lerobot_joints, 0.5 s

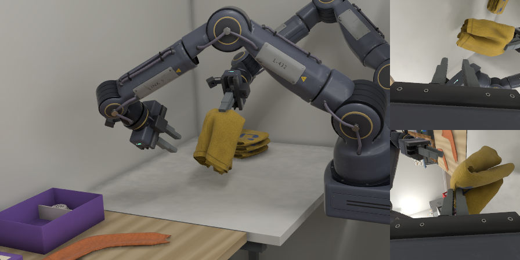R joints 14 45 25 92 35 53 -23, 490 16 991, -10 90 -42, 5 -42 -91, 4. L joints 7 50 -24 63 37 99 -35, 520 242 953, -25 -74 -62, 1 -65 76, 26. Torso joints 500. Base. Camera -308 1589 1362, 48 -85 -23, -87 -48 -5
{"right_j1.pos": 13.7, "right_j2.pos": 45.5, "right_j3.pos": 25.3, "right_j4.pos": 92.3, "right_j5.pos": 34.9, "right_j6.pos": 53.4, "right_j7.pos": -23.5, "right_grip.pos": 3, "left_j1.pos": 7.0, "left_j2.pos": 50.5, "left_j3.pos": -24.3, "left_j4.pos": 62.9, "left_j5.pos": 36.9, "left_j6.pos": 98.6, "left_j7.pos": -35.0, "left_grip.pos": 24, "t1.pos": 500.2, "forward.pos": 0.0, "left.pos": 0.0, "turn_left.pos": 0.0}

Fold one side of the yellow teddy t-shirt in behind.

{"right_j1.pos": 13.7, "right_j2.pos": 45.5, "right_j3.pos": 25.3, "right_j4.pos": 92.3, "right_j5.pos": 34.9, "right_j6.pos": 53.4, "right_j7.pos": -23.6, "right_grip.pos": 0, "left_j1.pos": 7.0, "left_j2.pos": 50.4, "left_j3.pos": -24.3, "left_j4.pos": 62.9, "left_j5.pos": 36.9, "left_j6.pos": 98.6, "left_j7.pos": -35.0, "left_grip.pos": 24, "t1.pos": 500.2, "forward.pos": 0.0, "left.pos": 0.0, "turn_left.pos": 0.0}
